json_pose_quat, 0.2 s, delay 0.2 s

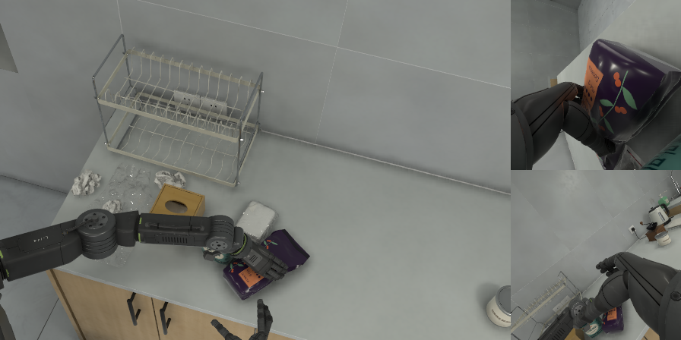R 552 -176 326, 12 98 -14, 99 -11 9, 81, tips 13 -10 103, 18 89 104, 3 90 105, -11 90 102, -24 88 86. L 751 16 35, 57 22 -79, -21 97 12, 81, tips 11 5 103, 16 -90 103, 3 -90 103, -11 -91 101, -23 -88 86. Camera 291 -570 1492, 32 48 -81, 87 -49 6
{"right": {"position": [0.552, -0.176, 0.326], "rotation": [0.412, -0.542, -0.526, -0.510], "gripper": 0.081, "thumb": [0.013, -0.010, 0.103], "index": [0.018, 0.089, 0.104], "middle": [0.003, 0.090, 0.105], "ring": [-0.011, 0.090, 0.102], "little": [-0.024, 0.088, 0.086]}, "left": {"position": [0.751, 0.016, 0.035], "rotation": [0.310, -0.082, 0.943, 0.092], "gripper": 0.081, "thumb": [0.011, 0.005, 0.103], "index": [0.016, -0.090, 0.103], "middle": [0.003, -0.090, 0.103], "ring": [-0.011, -0.091, 0.101], "little": [-0.023, -0.088, 0.086]}}

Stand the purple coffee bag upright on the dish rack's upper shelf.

{"right": {"position": [0.552, -0.176, 0.325]}, "left": {"position": [0.751, 0.017, 0.035], "rotation": [0.310, -0.082, 0.943, 0.093], "gripper": 0.011, "thumb": [0.015, -0.043, 0.098], "index": [0.017, -0.057, 0.105], "middle": [0.003, -0.067, 0.104], "ring": [-0.010, -0.079, 0.102], "little": [-0.023, -0.080, 0.090]}}
